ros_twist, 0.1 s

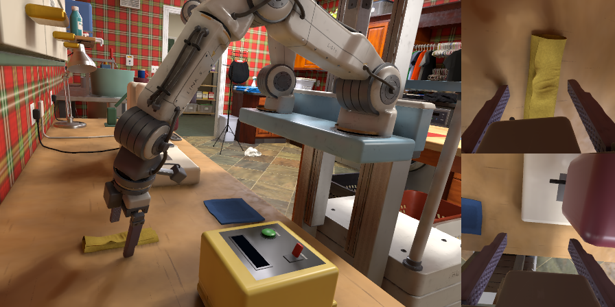R 560 -238 275, 0 0 -100, 0 -100 0, 80. L 791 111 32, 9 -41 -91, 21 -88 42, 76. Camera 842 669 344, -43 -87 -24, -90 42 8

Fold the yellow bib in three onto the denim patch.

right_twist: {linear: {x: 0.000, y: 0.000, z: 0.000}, angular: {x: 0.00, y: 0.00, z: 0.00}}
right_gripper: {position: 0.080}
left_twist: {linear: {x: -0.068, y: -0.045, z: 0.076}, angular: {x: 0.85, y: 0.18, z: 0.01}}
left_gripper: {position: 0.076}
